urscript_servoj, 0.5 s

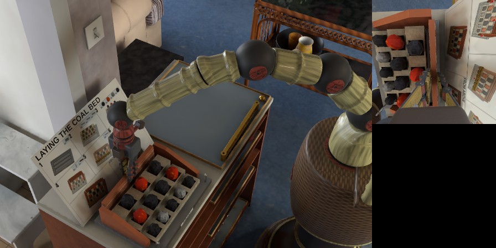R joints -21 44 20 58 0 58 -55, 737 272 97, 0 0 -100, 97 -24 0, 15. Torso joints 220. Base. Camera 297 1135 1369, 18 -65 -73, -96 -28 1
servoj([-0.3652, 0.7737, 0.3419, 1.0079, 0.0045, 1.0100, -0.9656])
rq_move(226)
set_torso([0.220])
set_base([0.000, 0.000, 0.0000])

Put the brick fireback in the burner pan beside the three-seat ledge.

servoj([-0.3614, 0.7741, 0.3428, 1.0087, 0.0142, 1.0087, -0.9745])
rq_move(196)
set_base([0.000, 0.000, 0.0001])
